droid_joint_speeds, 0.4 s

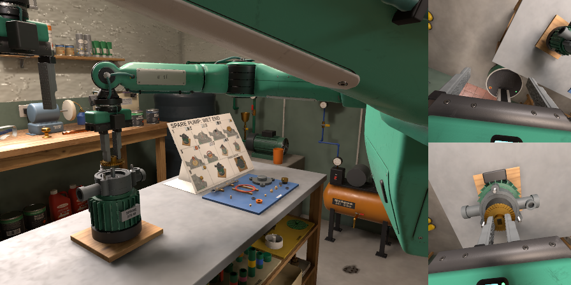R joints 92 19 -89 60 -89 92 -122, 752 -129 1060, 0 1 -100, -29 -96 -1, 21. L joints 114 33 -99 80 -71 97 -133, 657 194 1225, 0 0 -100, 0 -100 0, 110. Torso joints 684. Base. Camera 229 518 1265, 33 -92 -21, -94 -34 -1

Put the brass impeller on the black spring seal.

[-0.02, 0.00, -0.01, 0.01, -0.01, -0.02, 0.01, 0.88, 0.00, 0.00, 0.00, 0.00, 0.00, 0.00, 0.00, 0.00, 0.000, 0.000, 0.000, 0.000]
